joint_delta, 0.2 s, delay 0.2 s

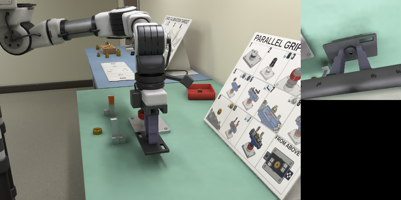R joints 24 98 94 85 82 87 83, 470 -532 55, 0 0 -100, -20 -98 0, 27. Torso joints 567. Base. Camera 178 -1156 367, 40 86 -31, 90 -43 -2

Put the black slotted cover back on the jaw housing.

R460568432567434557462473 B500500500
